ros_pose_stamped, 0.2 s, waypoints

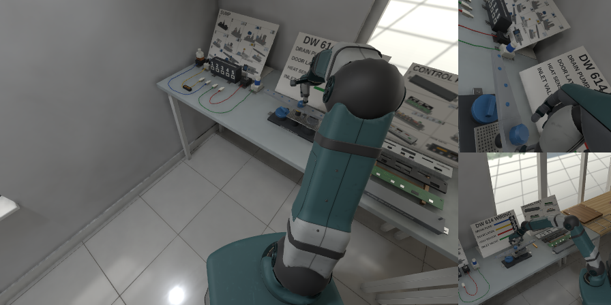R 634 -270 155, -4 -14 -99, 96 -26 0, 27, tips 15 18 124, 15 76 125, 6 44 74. Base. Camera 14 159 657, 61 -11 -78, -18 -98 0
pose: {position: {x: 0.6338, y: -0.2704, z: 0.1549}, orientation: {x: 0.793, y: 0.606, z: -0.056, w: 0.043}}
gripper: {position: 0.0271}
thumb: {thumb_x: 0.0149, thumb_y: 0.0176, thumb_z: 0.1242}
index: {index_x: 0.0151, index_y: 0.0757, index_z: 0.1252}
middle: {middle_x: 0.0059, middle_y: 0.0437, middle_z: 0.0740}
base: {forward: 0.0000, left: 0.0000, turn_left: 0.000}

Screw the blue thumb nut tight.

pose: {position: {x: 0.6338, y: -0.2689, z: 0.1406}, orientation: {x: 0.755, y: 0.646, z: -0.085, w: 0.074}}
gripper: {position: 0.0253}
thumb: {thumb_x: 0.0148, thumb_y: 0.0190, thumb_z: 0.1242}
index: {index_x: 0.0147, index_y: 0.0739, index_z: 0.1251}
middle: {middle_x: 0.0061, middle_y: 0.0438, middle_z: 0.0736}
base: {forward: 0.0000, left: 0.0000, turn_left: 0.001}
